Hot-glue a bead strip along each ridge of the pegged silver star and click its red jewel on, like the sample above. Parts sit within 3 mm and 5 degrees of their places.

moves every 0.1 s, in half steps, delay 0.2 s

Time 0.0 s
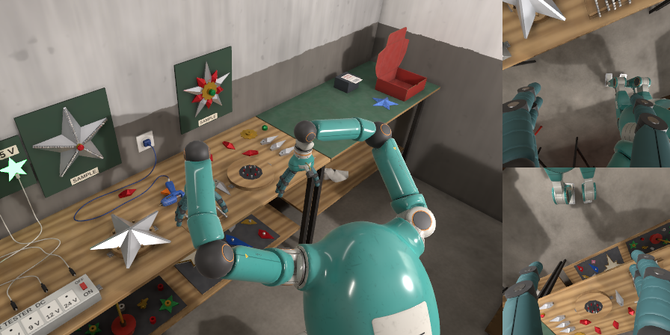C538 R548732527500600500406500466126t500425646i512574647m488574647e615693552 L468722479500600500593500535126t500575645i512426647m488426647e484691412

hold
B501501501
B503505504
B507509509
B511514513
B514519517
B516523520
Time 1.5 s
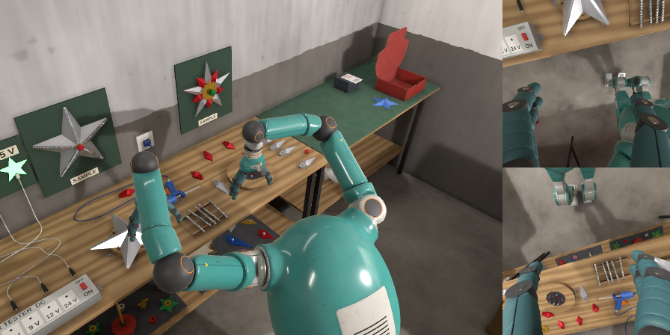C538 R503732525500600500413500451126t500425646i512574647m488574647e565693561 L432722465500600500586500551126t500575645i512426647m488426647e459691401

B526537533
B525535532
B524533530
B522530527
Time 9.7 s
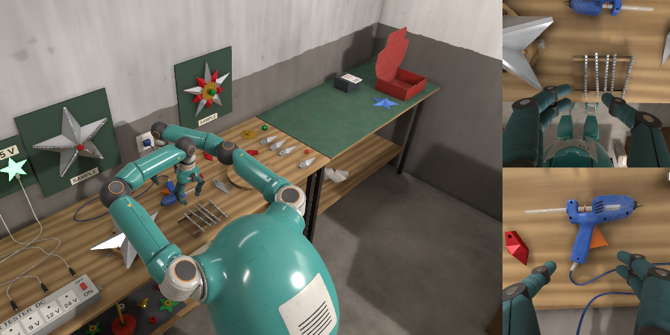C538 R414780597500600500427500431089t500446645i512553647m488553647e483729570 L449763543500600500574500567044t500531645i512470647m488470647e402706484

hold
R500510494 L500512500t500497500i500503500m500503500
R501522492 L500528500t500487497i500510498m500510498
R502534490 L498544501t500495499i500504499m500504499
R504542489 L498556501t500485496i500512497m500512497
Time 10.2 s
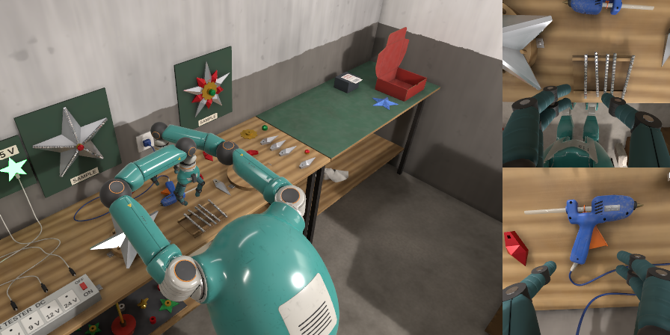C538 R414781596500600500427500431089t500446645i512553647m488553647e484730570 L449764543500600500574500567044t500531645i512470647m488470647e402707484

R502546493 L500562500t500505502i500497501m500497501
R499542496500498500500 L500558500t500506502
R499532498 L500548500
R500520500 L500534500
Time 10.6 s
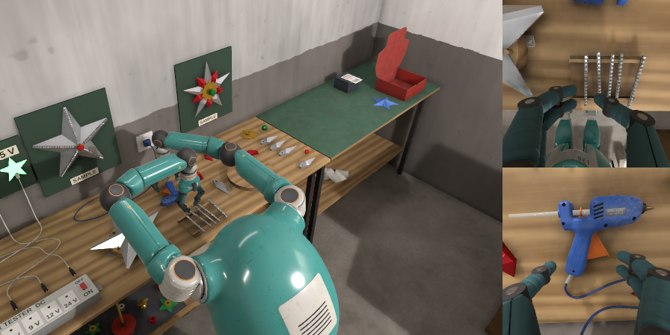C538 R414789595500600500427500431089t500446645i512553647m488553647e486734573 L449775543500600500574500567023t500519643i512479645m488479645e401713485

R500512500 L500518500
R500506500
L500500500
R500502500
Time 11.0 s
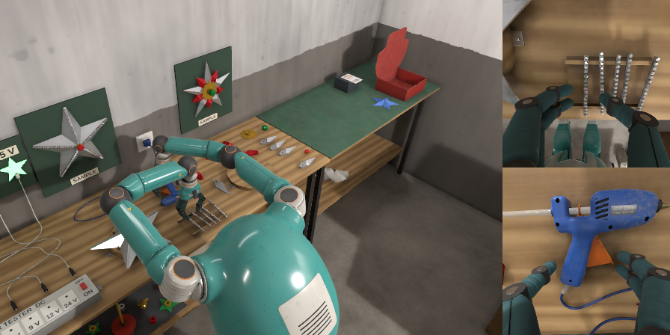C538 R414795594500600500428500431089t500446645i512553647m488553647e486737574 L449783543500600500574500567037t500528646i512473646m488473646e400717486

hold
hold
hold
Rt500505500i500495500m500495500 L502502499498498501500t500491500i500508500m500508500
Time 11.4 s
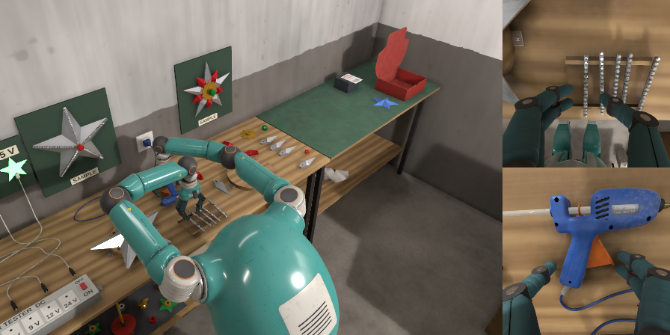C538 R414795594500600500428500431089t500446645i512553647m488553647e486737574 L449783543500600500574500567038t500528646i512473646m488473646e400717486

L503508497497498503500t500498500i500501500m500501500
Ri500495500m500495500 L503512497495498504500t500493498i500505499m500505499
Rt500502500i500495500m500495500 L505516496495498504500t500495500i500505500m500505500
Rt500502500i500495500m500495500 L505516496497496505500i500504500m500504500
Ri500495500m500495500 L505516496497496505500i500504501m500504501e511498509
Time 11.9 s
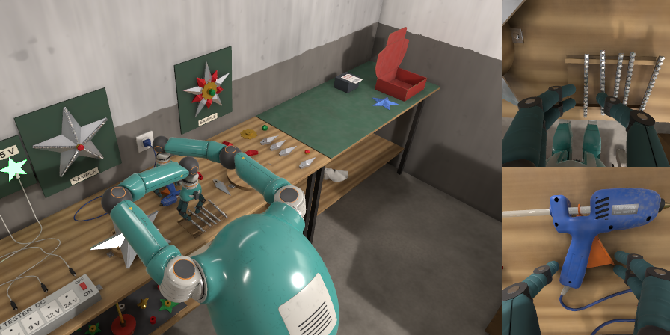C538 R414795594500600500428500431081t500451645i512548646m488548646e486737574 L449785543499600498573502568030t500523645i512477646m488477646e401717488

Rt500503500i500495500m500495500 L504516499t500499500i500501500m500501500e509498508
Rt500503500i500495500m500495500 L502516499t500493497i500506498m500506498
Rt500504500i500495500m500495500 L500516497t500498499i500502499m500502499
Rt500504500i500500501m500495500 L500514500t500494498i500505499m500505499
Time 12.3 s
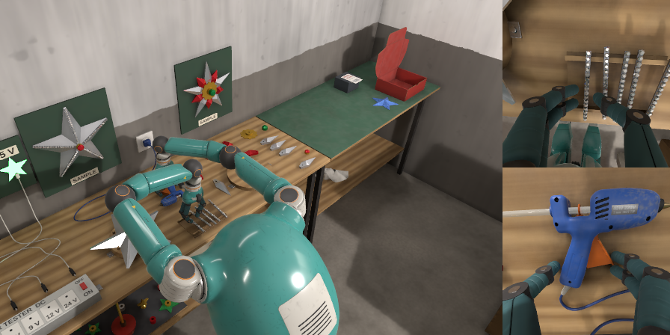C538 R414795594500600500428500431074t500453645i512543646m488543646e486737574 L450788542495600496572506569020t500518646i512481647m488481647e403717490

Rt500505500i500501500m500495500 L500516500t500491497i500507498m500507498
Rt500500501m500495500 L500516500t500489496i500508497m500508497
Rt500499500m500495500 L499512498t500506502i500497501m500497501
Rm500495500 L499508498
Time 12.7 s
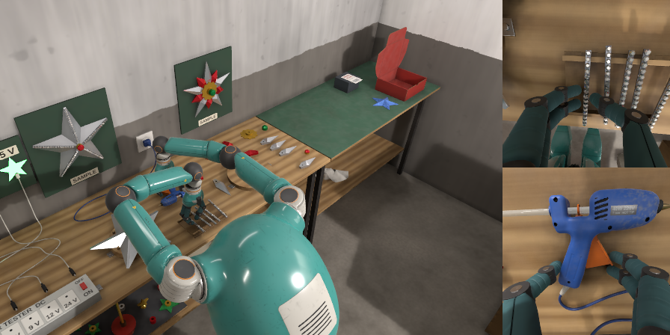C538 R414795594500600500428500431066t500457645i512542647m488537646e486737574 L450792542495600496572506569008t500512643i512486645m488486645e403719490

Rm500495500 Lt500512504i500494503m500494503
Rm500495500 Lt500505502
Rm500495500 Lt500501501
Rm500495500
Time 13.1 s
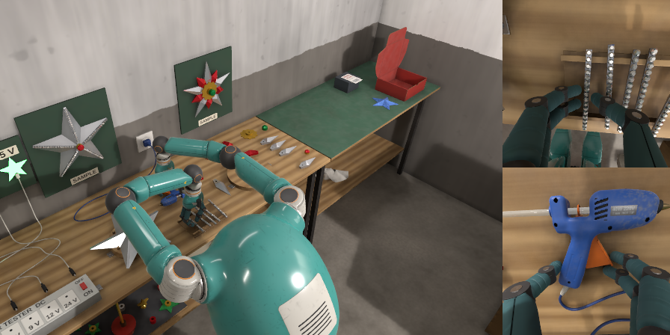C538 R414795594500600500428500431065t500456645i512542647m488532647e486737574 L450794541496600496572506569015t500517645i512485646m488485646e402720490

Rm500495500
Rm500495500
Rm500495500
Rm500495500
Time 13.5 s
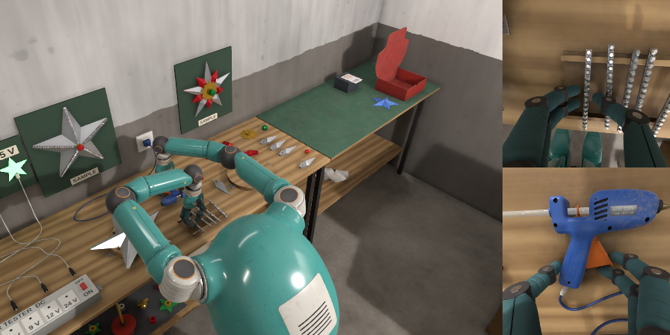C538 R414795594500600500428500431062t500456645i512542647m488526647e486737574 L450794541496600496572506569017t500518646i512484647m488484647e402720490

Rm500495500
Rm500495500
Rm500495500
Rm500495500 L500502500
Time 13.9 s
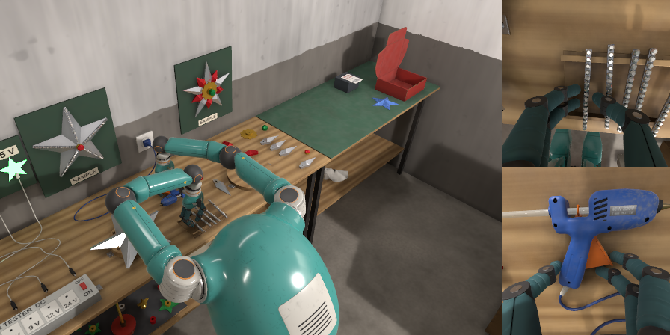C538 R414795594500600500428500431059t500456645i512542647m488521647e486737574 L450794541496600496572506569017t500518646i512484647m488484647e402720490

Rm500495500
Rm500495500 L500502500
Rm500495500
Rm500495500
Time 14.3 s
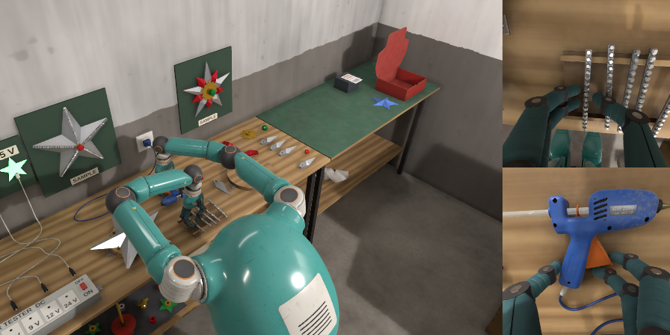C538 R414795594500600500428500431056t500456645i512542647m488516647e486737574 L450794541496600496572506569017t500518646i512484647m488484647e402720490

Rm500495500
Rm500495500
Rm500495500
Rt500506500i500496500m500497499
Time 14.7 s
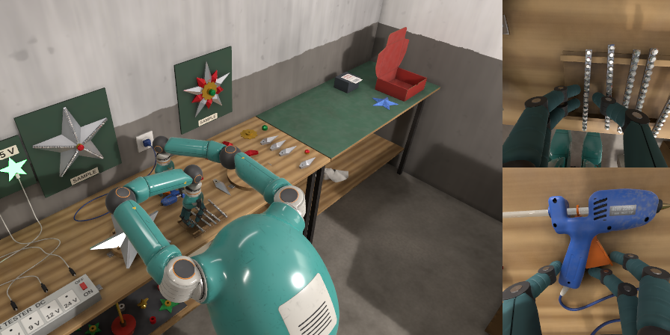C538 R414795594500600500428500431053t500456645i512542647m488509647e486737574 L450794541496600496572506569017t500518646i512484647m488484647e402720490

Rt500502500i500498500m500498500
Rt500505500i500495500 Lt500497500i500503500m500503500
Rt500504500i500496500m500497499 Lt500494500i500505500m500505500
Rt500510499i500492499m500493497 Li500505500m500505500
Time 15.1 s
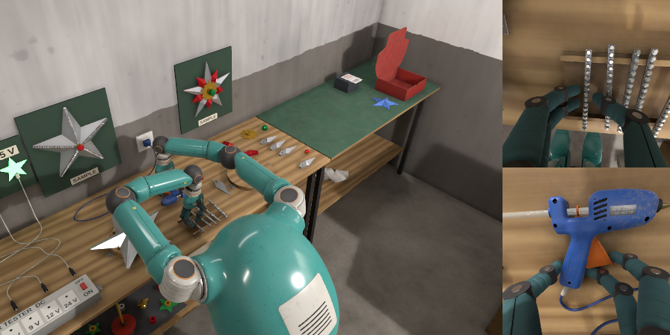C538 R414795594500600500428500431049t500457645i512542647m488505646e486737574 L450794541496600496572506569017t500518646i512484647m488484647e402720490

Rt500515498i500488499m500490495 Lt500494500i500505500m500505500
Lt500494500i500505500m500505500
Rt500515498i500486499m500490496 Lt500499500i500506500m500506500
Rt500515498m500489496 Lt500495497i500504498m500504498
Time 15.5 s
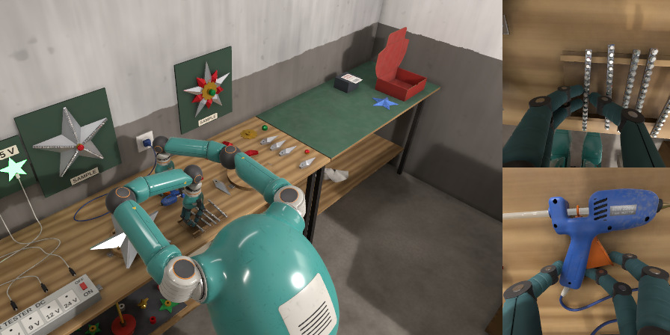C538 R414795594500600500428500431046t500459645i512541646m488503646e486737574 L450794541496600496572506569007t500512646i512488647m488488647e402720490

Lt500490495i500507496m500507496
R500498500i500490499m500489495 Lt500484492i500510495m500509495
R500484500e502486499 L500494500
R500466500e500476497 L502482499m500510496
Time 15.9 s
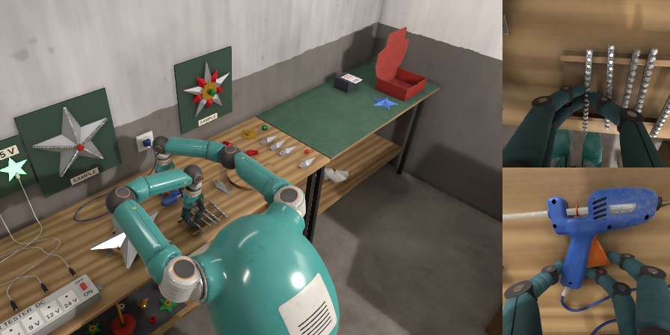C538 R414795594500600500428500431043t500460645i512537647m488503646e486737574 L450794541496600496572506569004t500511646i512490647m488490647e402720490

R500442500e500468494 L500452500
R502424499e498460491 L499426498
R501414492504496502500 L481412484500496503500
R499412483510490502500 L456410467500490503500
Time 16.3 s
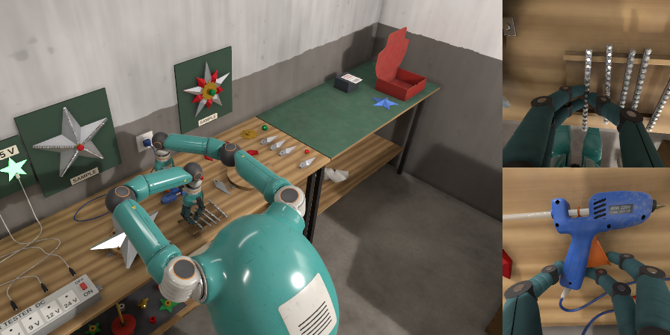C538 R414788594500600500428500431042t500461645i512537647m488503646e486733573 L450789541495600496572506569003t500510645i512490646m488490646e403717489

R496412467522476505500 L435420448501486504500
R493412451533462508500 L417434434502482506500e452460410
R496410443539454509500 L404454424504480507500e447474398
R496412440539452509500 L394472419504480507500e448488389
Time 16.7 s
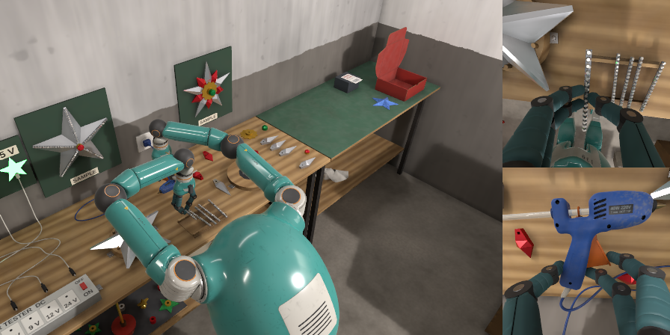C538 R414769591497600509435505424042t500461645i512537647m488503646e488722573 L441770535493600496567507574003t500510645i512490646m488490646e398708479

R494424434540452510500 L389488416504480507500e451502384
R493436430540454510500 L390498415502480509500e458512383
R494450421540454510500 L389502413502480509500e468518383
R493466411539452509500 L390502415502480509500e478520382
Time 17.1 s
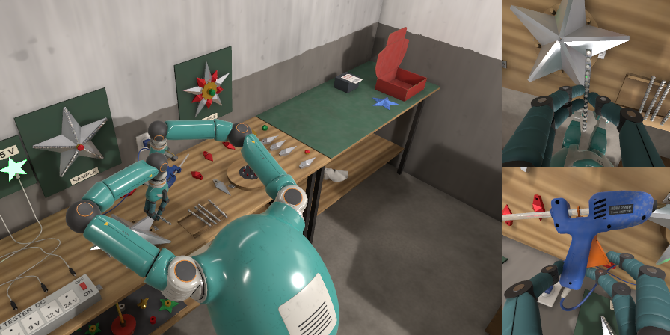C538 R412750578481592536463527411042t500461645i512537647m488503646e495709573 L418763517488599499555507584003t500510645i512490646m488490646e386705454

R492482404539452509500 L390502415502480509500e489522388
R492494399540454510500 L389502416504480507500e498526389
R491504397540454510500 L388502414504480507500e507524394
R490508398539454509500 L389502413502478509500
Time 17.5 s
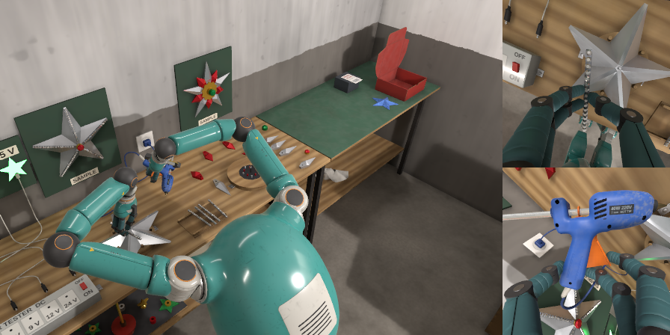C538 R410742562462577550489550414042t500461645i512537647m488503646e497701570 L397763501483599499542508590003t500510645i512490646m488490646e381709428

R492520410529462507500 L390500415502480509500
R493536424520474504500e466500466 L392500416504480507500
R493548440513486502500 L409502430504482507500
R495556451 L432502448501488507500
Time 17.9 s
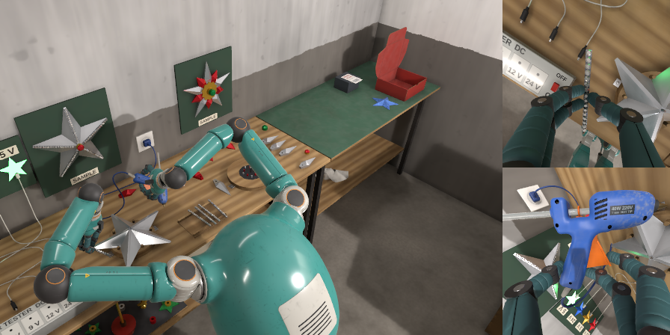C538 R408743540438557554511574433042t500461645i512537647m488503646e492699564 L372764482478598498527508596003t500510645i512490646m488490646e384715406

R497552466 L463500471500494503500
R497540479
R498520488 L500498500
L501498502500500503500
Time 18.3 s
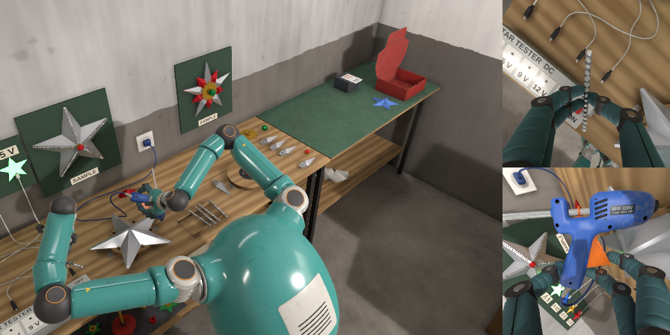C538 R406754527432552552515579441042t500461645i512537647m488503646e483702557 L354764468474597498516506598003t500510645i512490646m488490646e387718397

hold
R500500500
hold
hold
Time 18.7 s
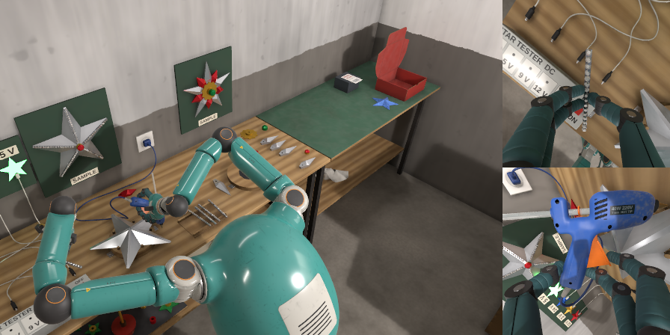C538 R406757525432552552515579441042t500461645i512537647m488503646e481704556 L354764468474596498516507599003t500510645i512490646m488490646e387718397

R505510488
R510520475
R512524471
R509522474
R505512485
